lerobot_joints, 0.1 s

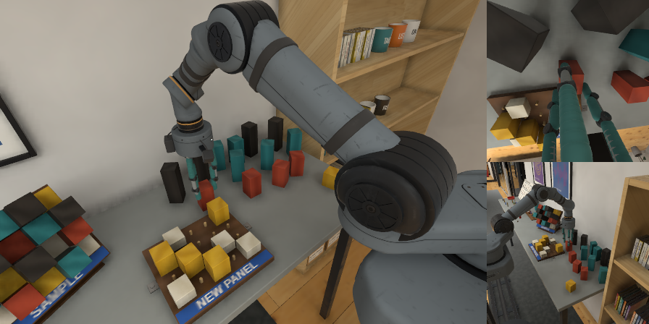R joints -48 44 54 76 -16 59 -46, 618 152 76, 0 0 -100, 57 -82 0, 51. Torso joints 832. Base. Camera 89 398 557, 65 -49 -57, -63 -77 -5
{"j1.pos": -48.4, "j2.pos": 43.9, "j3.pos": 53.6, "j4.pos": 75.6, "j5.pos": -16.2, "j6.pos": 59.2, "j7.pos": -45.9, "grip.pos": 40, "t1.pos": 832.2, "forward.pos": 0.0, "left.pos": 0.0, "turn_left.pos": 0.0}

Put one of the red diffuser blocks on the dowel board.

{"j1.pos": -48.2, "j2.pos": 43.7, "j3.pos": 53.0, "j4.pos": 75.7, "j5.pos": -16.4, "j6.pos": 59.9, "j7.pos": -46.1, "grip.pos": 25, "t1.pos": 832.3, "forward.pos": -0.1, "left.pos": 0.0, "turn_left.pos": 0.0}
